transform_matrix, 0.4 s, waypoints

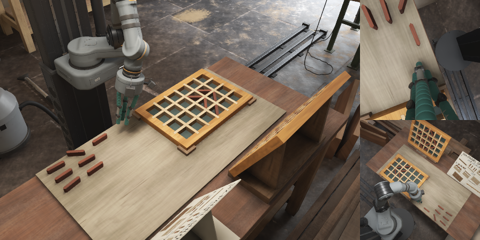R 382 -76 75, -4 -30 -95, -93 -34 15, 21. Base. Camera 1186 -592 963, -50 52 -69, 72 70 1
matrix: 0.366 -0.930 -0.040 0.382 -0.892 -0.339 -0.299 -0.076 0.265 0.145 -0.953 0.075; gripper: 0.021
base: 0.000 0.000 0.000

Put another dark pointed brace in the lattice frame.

matrix: 0.489 -0.872 -0.002 0.362 -0.829 -0.464 -0.312 -0.172 0.271 0.154 -0.950 0.069
